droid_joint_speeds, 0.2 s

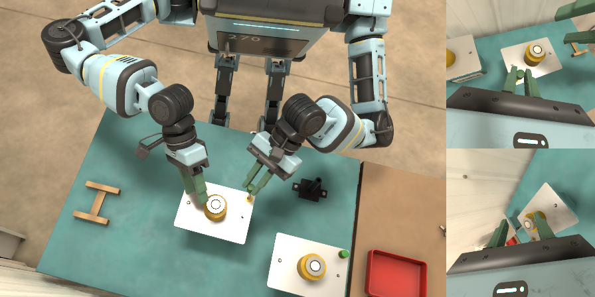R joints 125 42 -85 107 -111 65 118, 608 -128 251, 65 30 -70, -48 -56 -68, 54. L joints 90 13 -46 106 -137 93 25, 572 -3 225, 58 -41 -71, -62 -78 -6, 16. Torso joints 419. Base. Camera 831 -74 1036, -39 -1 -92, -10 99 4

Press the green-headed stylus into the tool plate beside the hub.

[0.00, 0.00, 0.00, 0.00, 0.00, 0.00, 0.00, 0.51, -0.04, 0.02, -0.05, 0.03, -0.06, -0.03, 0.00, 1.00, 0.000, 0.000, 0.000, 0.00]
